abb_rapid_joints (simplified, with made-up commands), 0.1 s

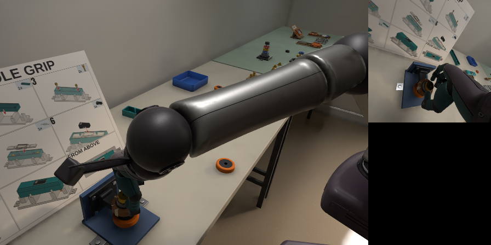R joints -71 54 9 46 -45 83 96, 343 595 875, 0 0 -100, 98 -22 0, 18, tips 17 24 106, 17 71 107, 6 43 74, -10 40 66, -22 39 60. Torso joints 516. Base. Camera 20 760 1263, 63 -58 -52, -64 -76 7
MoveAbsJ [-70.8,53.6,8.9,46.0,-44.7,82.7,95.6], v10, fine, tool0;
g_MoveTo 18.1;
Set_thumb [17.2,23.9,106.2];
Set_index [16.8,70.6,107.4];
Set_middle [6.2,43.4,74.1];
Set_ring [-10.0,40.0,66.0];
Set_little [-21.7,39.1,59.6];
Set_torso [515.9];
Set_base [0.0,0.0,0.0];

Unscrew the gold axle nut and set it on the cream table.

g_MoveTo 10.8;
Set_thumb [17.2,28.8,106.2];
Set_index [16.8,65.7,107.4];
Set_middle [6.0,43.7,74.8];
Set_ring [-10.1,40.1,66.7];
Set_little [-22.0,39.1,59.6];
Set_base [-0.1,0.2,0.0];
